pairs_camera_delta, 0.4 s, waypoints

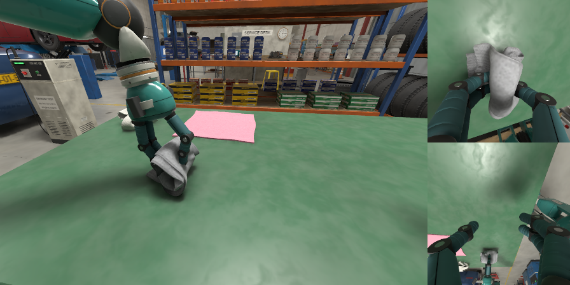R 341 -14 174, -30 83 48, -8 47 -88, 70, tips 0 -44 145, 12 43 147, -12 43 147. L -85 31 336, 24 88 41, 93 -9 -35, 20, tips 0 24 146, 12 -14 147, -12 -13 147. Base. Head 6 29. Camera 1060, 0 -88 -48

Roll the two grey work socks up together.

R: position x=+0 y=+0 z=+0 grip=-1 thumb thumb_x=+0 thumb_y=+0 thumb_z=+0 index index_x=+0 index_y=+0 index_z=+0 middle middle_x=+0 middle_y=+0 middle_z=+0 | L: position x=+8 y=-16 z=-11 rotation rx=-2.8 ry=+4.5 rz=-8.3 grip=-15 thumb thumb_x=+0 thumb_y=-4 thumb_z=-1 index index_x=+0 index_y=+3 index_z=-1 middle middle_x=+0 middle_y=+3 middle_z=-1 | base forward=+0 left=+0 turn_left=+0.0
